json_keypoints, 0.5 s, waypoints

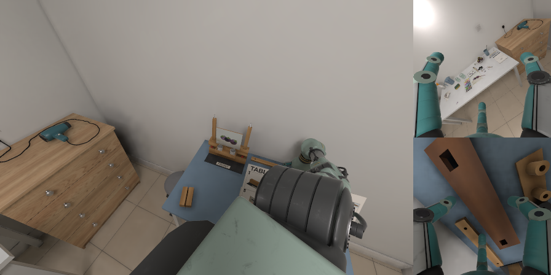R 35 -763 33, 0 0 -100, 65 76 0, 105, tips 0 -60 147, 52 30 147, -53 30 146. L 215 592 670, 95 9 -30, 8 -100 -4, 142, tips 0 82 147, 71 -41 147, -71 -41 147. Base. Head -48 43. Camera 77 -63 793, 49 -55 -68, -74 -67 0
{"right": {"points": [35.2, -763.3, 152.7, -5.4, -810.0, 32.5, 76.0, -715.6, 32.9], "thumb": [0.0, -60.5, 146.9], "index": [51.7, 29.8, 147.0], "middle": [-52.5, 30.5, 146.4]}, "left": {"points": [100.8, 581.6, 706.0, 221.0, 511.1, 666.7, 208.4, 672.6, 672.8], "thumb": [0.0, 82.0, 146.6], "index": [71.1, -41.0, 146.5], "middle": [-71.1, -41.0, 146.5]}, "base": [0.0, 0.0, 0.000], "head": [-0.839, 0.746]}

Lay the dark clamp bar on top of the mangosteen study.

{"right": {"points": [35.6, -762.8, 138.6, -5.5, -809.6, 18.6, 76.7, -715.9, 18.6], "thumb": [0.0, -60.6, 146.9], "index": [52.0, 29.9, 147.0], "middle": [-52.1, 29.9, 147.0]}, "left": {"points": [101.2, 582.0, 705.6, 221.5, 511.5, 666.4, 208.8, 673.0, 672.2]}, "base": [-0.3, -0.2, 0.001], "head": [-0.837, 0.745]}
